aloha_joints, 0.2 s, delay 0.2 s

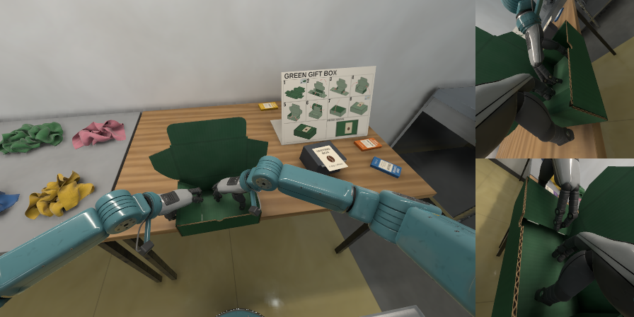R joints 51 28 -68 95 48 -53 2, 471 -32 797, 1 1 -100, 54 84 1, 70, tips 15 4 124, 21 88 126, 4 88 125. L joints 40 44 -60 114 36 -48 -1, 454 109 823, 26 2 -97, -49 86 -11, 79, tips 15 -6 124, 21 -102 125, 4 -99 125. Torso joints 304. Base. Head -8 47. Camera 146 -12 1360, 68 -10 -73, -15 -99 0
[0.690, 0.761, -1.046, 1.994, 0.630, -0.843, -0.012, 0.83, 0.015, -0.006, 0.124, 0.021, -0.102, 0.125, 0.004, -0.099, 0.125, 0.883, 0.483, -1.181, 1.659, 0.845, -0.920, 0.037, 0.73, 0.015, 0.004, 0.124, 0.021, 0.088, 0.126, 0.004, 0.088, 0.125, 0.304, 0.000, 0.000, 0.000, -0.148, 0.820]

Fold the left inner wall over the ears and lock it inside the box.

[0.732, 0.769, -1.090, 1.948, 0.674, -0.786, -0.144, 0.76, 0.015, -0.013, 0.124, 0.021, -0.104, 0.125, 0.004, -0.098, 0.126, 0.875, 0.481, -1.190, 1.640, 0.841, -0.911, 0.026, 0.71, 0.015, 0.005, 0.125, 0.021, 0.088, 0.126, 0.004, 0.089, 0.125, 0.304, 0.000, 0.000, 0.001, -0.147, 0.820]
